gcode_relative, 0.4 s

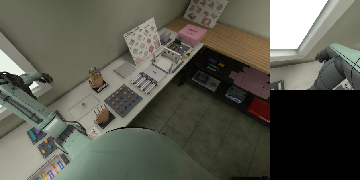R 513 497 284, 0 0 -100, 100 0 0, 115, tips 19 -13 148, 27 125 149, 5 126 150, -16 126 145. Base. Head -3 55. Camera 101 -4 839, 57 -3 -82, -5 -100 0

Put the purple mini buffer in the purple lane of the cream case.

G91 G1 X-0.5 Y1.3 Z0.0
M100 (base) 0.2 0.0 9.7
